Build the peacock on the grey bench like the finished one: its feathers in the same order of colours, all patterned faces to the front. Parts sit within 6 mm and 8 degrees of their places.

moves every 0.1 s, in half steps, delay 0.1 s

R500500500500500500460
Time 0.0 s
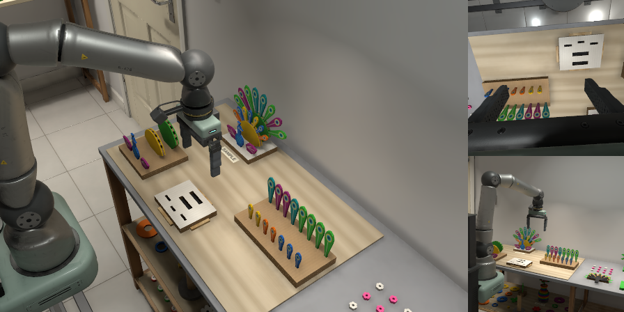C541 R481673447500600500442500582110e394594430

R493502509500498500460
R481506525500496500460
R468512541500488500500
R459520551500478500500
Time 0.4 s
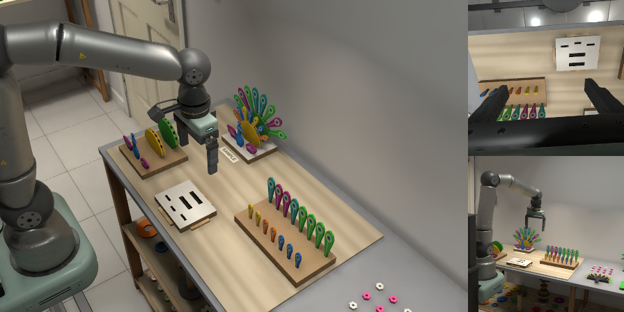C541 R477675452500600500438500579109e392594430

R457522553500470500460
R461522550500464500460
R465522548500462500460
R464524546500464500478
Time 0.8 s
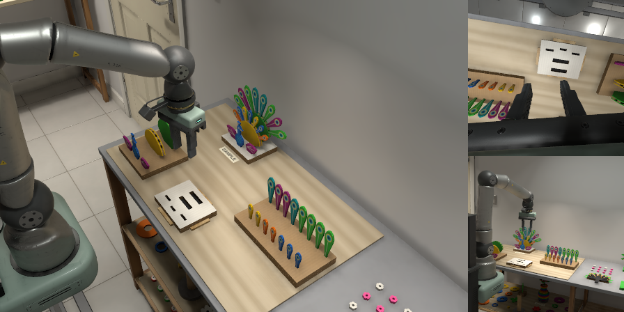C541 R468680463500600500420501560029e389594430

R464524546500464500500
R464522546500464502500
R464522544500464502500
R466524543500464500500
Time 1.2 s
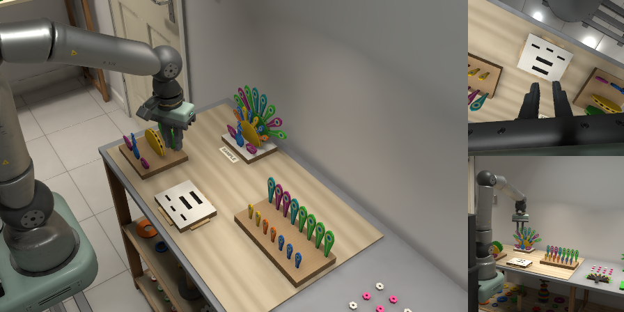C541 R460685473500600499407500536018e388594430

R466524545502462500500
R466522545500462500500
R464522546500464500500
R464522544500464500500
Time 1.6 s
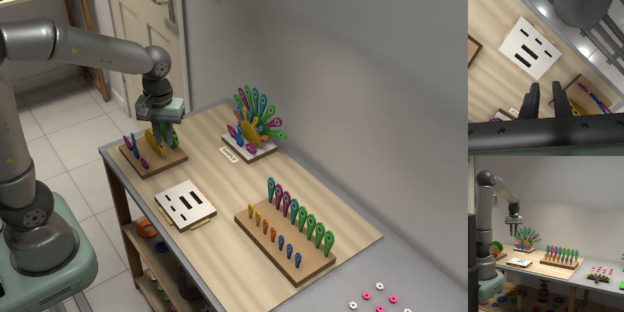C541 R453690483500600499400500509018e388594432

R466520543500464500500
R466520543500464502500
R466522545502464502500
R466522545502464500500
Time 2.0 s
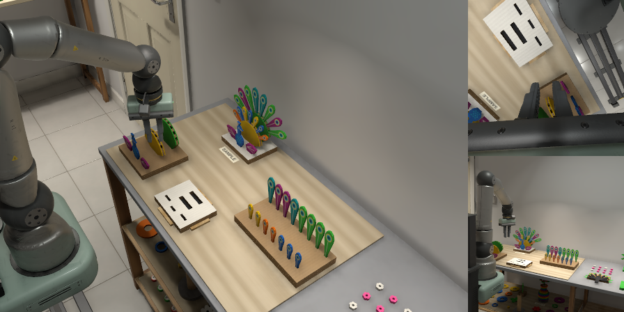C541 R445695493500600500402500481018e390594435

R464520544500464500500
R466520543500464500500
R464524546500464500500
R461528550500466500500
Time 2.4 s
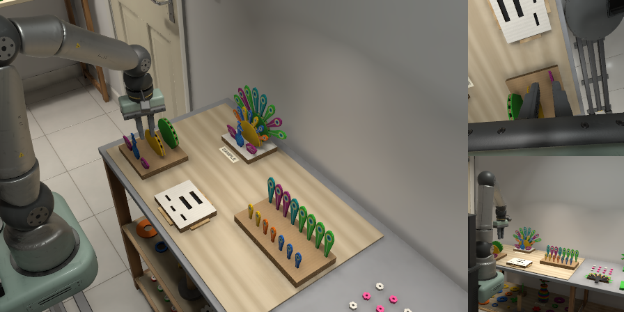C541 R437699503500600500411500454018e392595439

R466532545500474500500
R475534534502484500500
R485530518
R493522507
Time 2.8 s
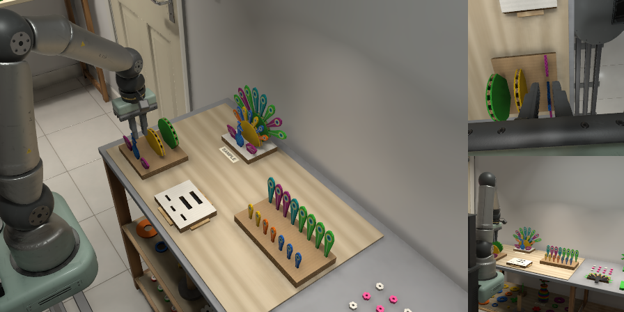C541 R431706510500600500418500443018e395596445

R498512502500500500500
hold
hold
R502502500
R500516500
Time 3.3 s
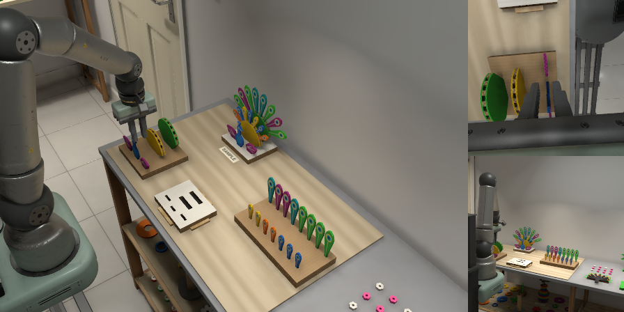C541 R431708511500600500418500443018e396596446

R500536500
R498558502
R498572502
R498576500
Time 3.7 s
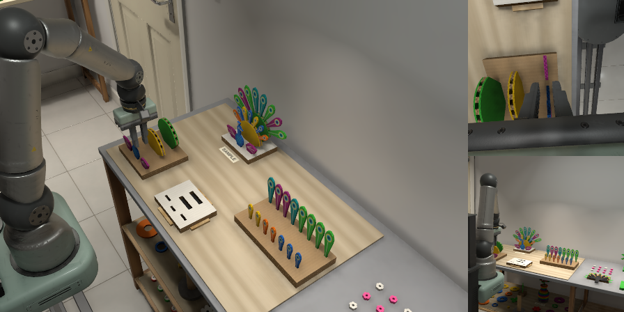C541 R431718511500600500418500443018e401599453

R500570500
R500552500
R500534500
R500516500
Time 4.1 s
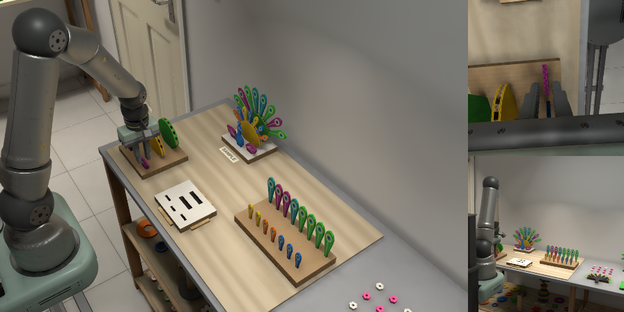C541 R431731511500600500418500443018e406602460

hold
hold
R498500500500500500488
R500500500
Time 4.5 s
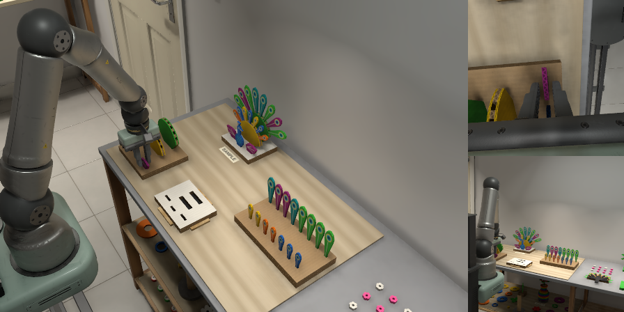C541 R431732511500600500418500443018e407603460

hold
hold
hold
hold
R500486500
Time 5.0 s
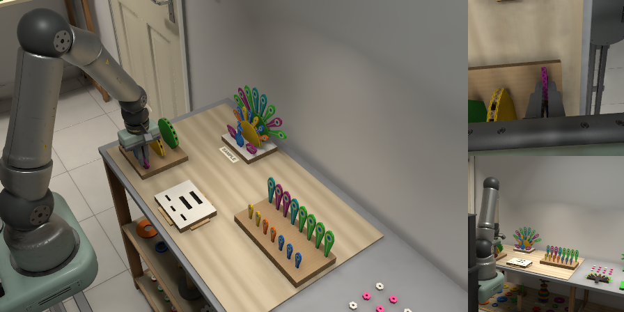C541 R431732511500600500418500443006e407603460

R500470498
R506464489
R517466477
R531472453
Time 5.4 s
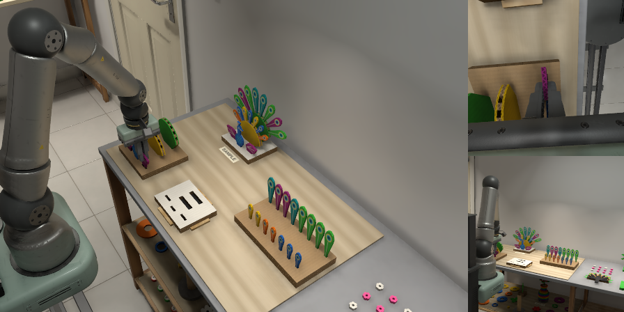C541 R433725508500600500418500443006e404600454

R545478433
R555486419
R558492415
R558498413
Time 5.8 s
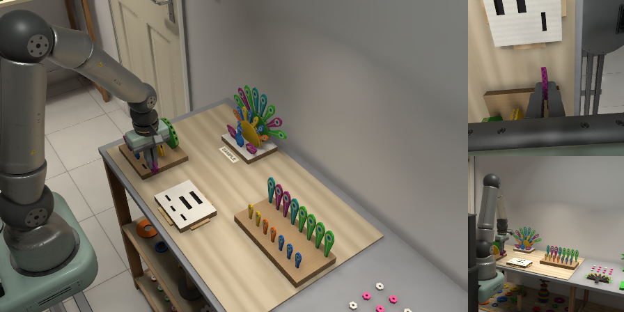C541 R444722492500600500418500443006e402597445

R558502413
R558504413
R558504415
R555506419
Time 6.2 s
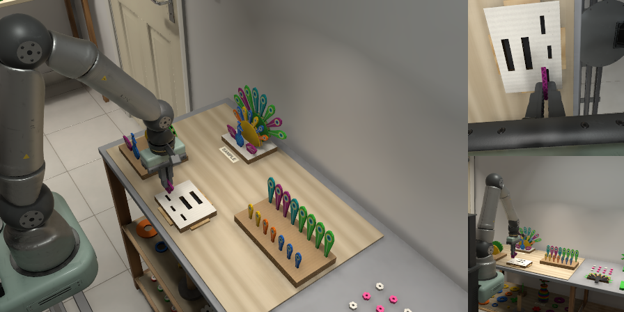C541 R457723473500600500418500443006e405597440

R550506426
R536510444
R523512464
R512514484
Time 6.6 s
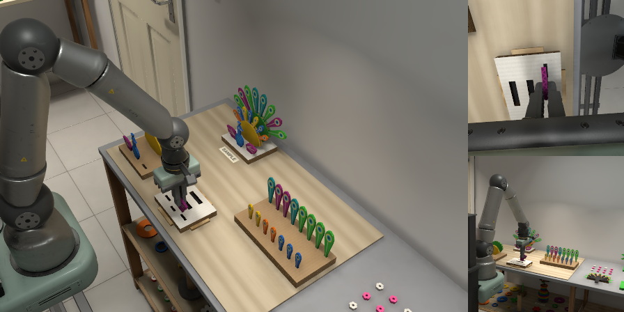C541 R465725460500600500418500443006e409598438

R503514495
R500512500
R500508500
hold
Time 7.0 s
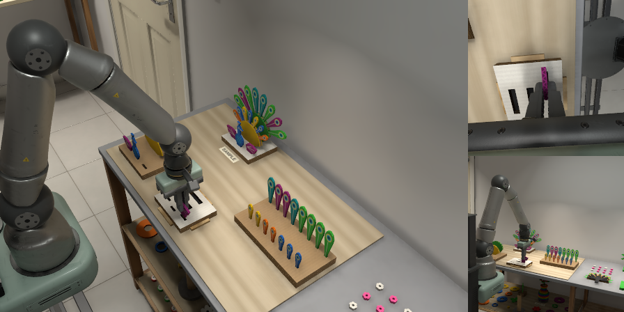C541 R466727459500600500418500443006e411599439

R498502500
hold
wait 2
R500502500
R500506500
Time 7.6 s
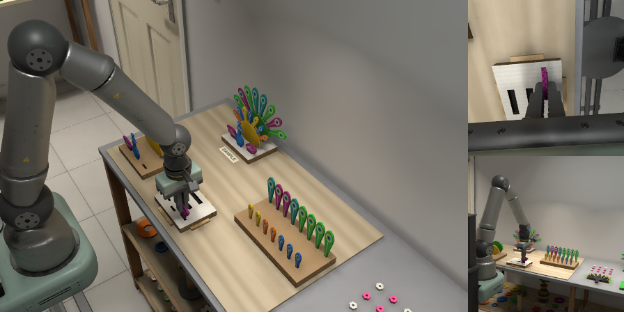C541 R465727459500600500418500443006e412599439

R500510500
R500512500
R500512500
R500510500
